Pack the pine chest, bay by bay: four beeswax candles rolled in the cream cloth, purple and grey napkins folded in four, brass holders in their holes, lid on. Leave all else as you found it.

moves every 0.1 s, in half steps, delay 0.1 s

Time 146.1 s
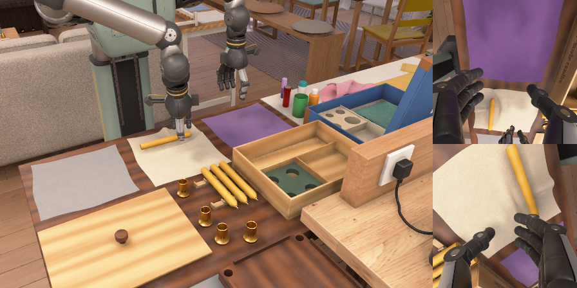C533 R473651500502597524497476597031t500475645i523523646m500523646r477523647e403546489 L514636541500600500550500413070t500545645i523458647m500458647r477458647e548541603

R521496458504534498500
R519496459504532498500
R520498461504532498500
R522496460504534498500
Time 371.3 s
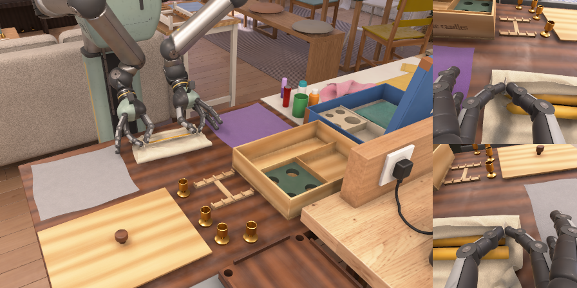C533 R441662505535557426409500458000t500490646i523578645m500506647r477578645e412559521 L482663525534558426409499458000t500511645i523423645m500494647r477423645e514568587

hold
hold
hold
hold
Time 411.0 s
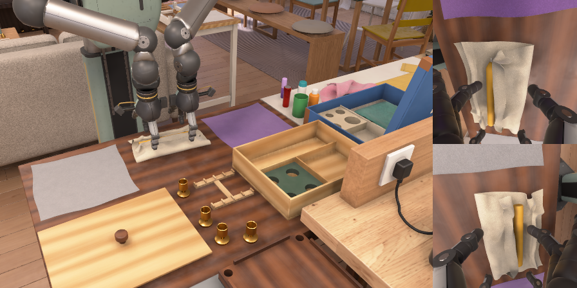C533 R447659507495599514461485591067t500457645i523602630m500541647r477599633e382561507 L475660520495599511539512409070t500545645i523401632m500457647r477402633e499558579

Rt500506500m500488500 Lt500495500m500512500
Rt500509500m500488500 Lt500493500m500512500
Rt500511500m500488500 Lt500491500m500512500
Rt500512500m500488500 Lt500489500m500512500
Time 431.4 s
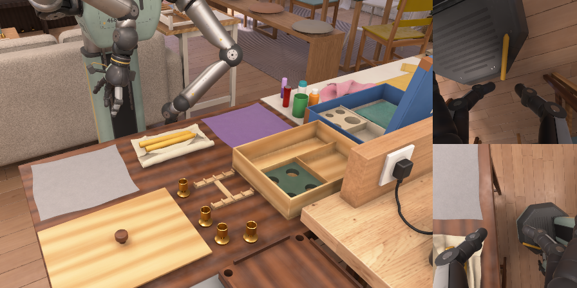C533 R412648534470594483451500587056t500462645i523602629m500536646r477602629e385534517 L450756620500600501599500516030t500525645i523398629m500477646r477397629e514640634

R498498501e494502505 L500512500e502512495
Re491506505 L500516500e502518499
Re489508505 L498520501e501522502
R498496501e486510507 L498526501e500528500
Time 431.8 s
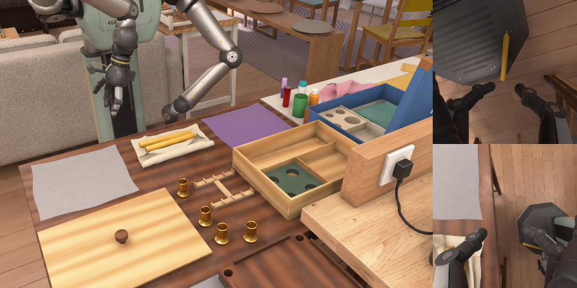C533 R412648534470594483451500587056t500462645i523602629m500536646r477602629e383535518 L450758619500600500599500516030t500525645i523398629m500477646r477397629e514643634

Re484512508 L500530500e502532499
Re483514511 L500536500e502536499
Re484516513 L500536500e502538499
Re484518513 L498540501e502540499
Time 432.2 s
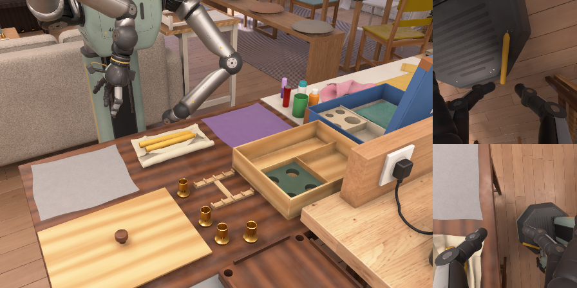C533 R412648534470594483451500587056t500462645i523602629m500536646r477602629e380537520 L450766619500600500599500516030t500525645i523398629m500477646r477397629e514649634

Re484518513 L498540501e500540500
Re484518513 L499540503e500540500
Re485520514 L500542500e502540499
R500500500e485520514 L500540500e500540500
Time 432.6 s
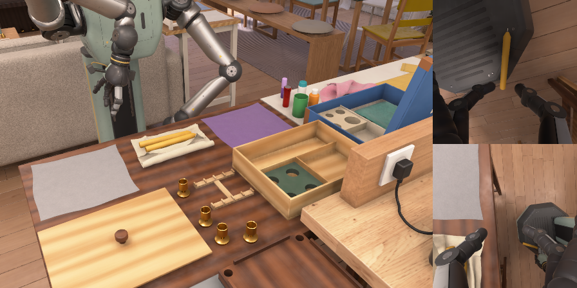C533 R412647534470594483451500587056t500462645i523602629m500536646r477602629e375541522 L450775619500600501599500516030t500525645i523398629m500477646r477397629e514659634

Re485520514 L500540500e500540500
Re486520516 L501536502e503538501
Re488520515 L500532500e503536501
Re491518513 L500530500e501532502
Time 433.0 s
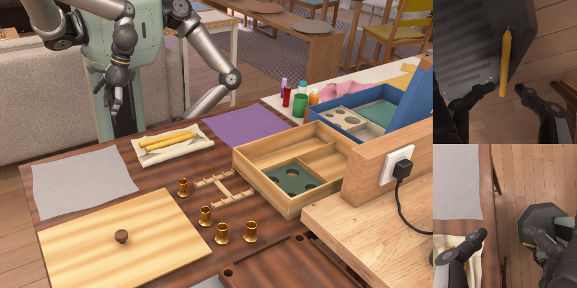C533 R412648534470594483451500587056t500462645i523602629m500536646r477602629e371545526 L450784619500600501599500516030t500525645i523398629m500477646r477397629e514667634

Re494516510 L498526501e500526500
Re496514509 L498520501e501520497
R498502501 L498514501e501516497
L500510500e500510500
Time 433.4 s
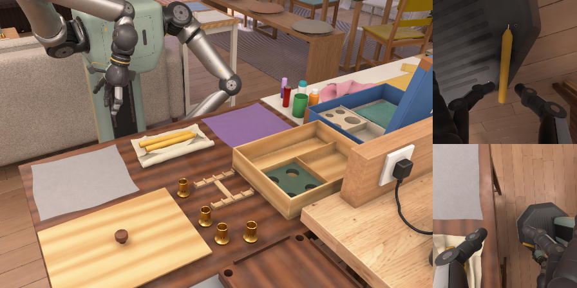C533 R412648534470594483451500587056t500462645i523602629m500536646r477602629e369548528 L450790619500600500599500516030t500525645i523398629m500477646r477397629e514674634

hold
hold
R499500503
Lt500505502i500502502m500495502r500503502
L498500501t500520505i500511508m500483504r500510508
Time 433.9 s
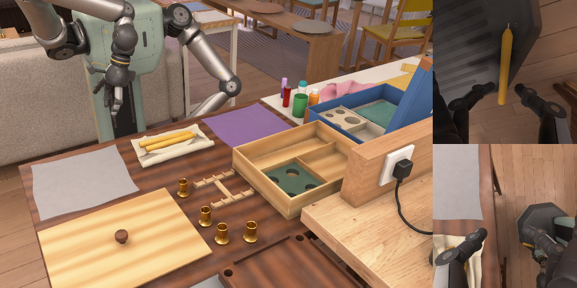C533 R412648534470594483451500587056t500462645i523602629m500536646r477602629e368549529 L450791619500600500599500516030t500525645i523398629m500477646r477397629e514675634

Lt500537504i500521514m500463503r500520513
Lt500544499i500521513m500458499r500523514
Li500519510r500520511
Lm500481496
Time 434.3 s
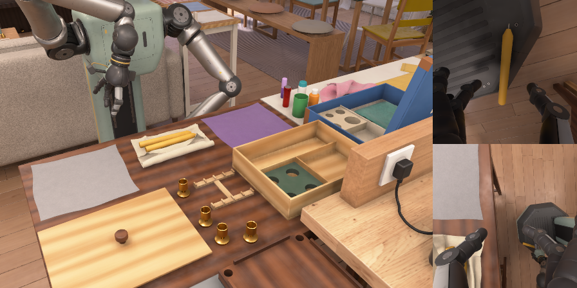C533 R412648534470594483451500587056t500462645i523602629m500536646r477602629e369549529 L450791619500600501599500516090t500553650i523414641m500446651r477414641e514675634

Lt500512497m500490498
Lt500507498
Lt500502498i500502500m500500499r500502500
Lt500496499i500505500m500506500r500505500
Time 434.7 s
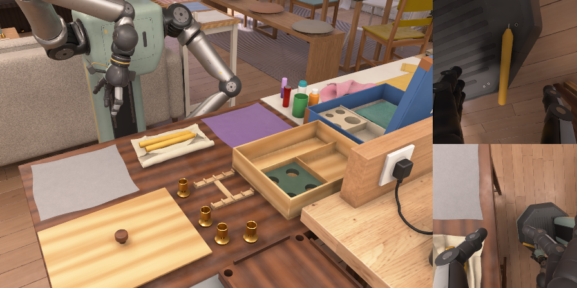C533 R412648534470594483451500587056t500462645i523602629m500536646r477602629e369549529 L450791619500600501599500516126t500575646i523425646m500426647r477425647e514675634

Lt500493499i500508500m500509500r500508500
Lt500491500i500510500m500510500r500510500
Lt500490500i500511500m500510500r500510500
Lt500491500i500511500m500510500r500511500
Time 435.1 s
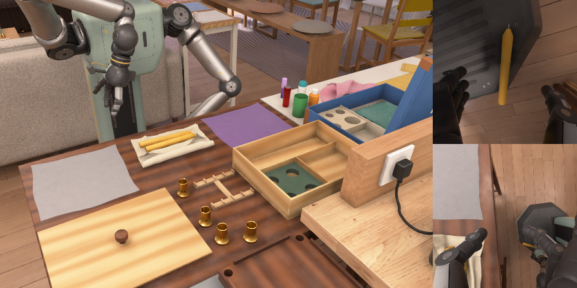C533 R412648534470594483451500587056t500462645i523602629m500536646r477602629e369549529 L450791619500600501599500516116t500568645i523434647m500435647r477434647e514675634

Lt500492500i500511500m500510500r500510500
Lt500494500i500511500m500511500r500510500
Lt500494499i500511500m500511499r500511499
Lt500493499i500512500m500511499r500511499
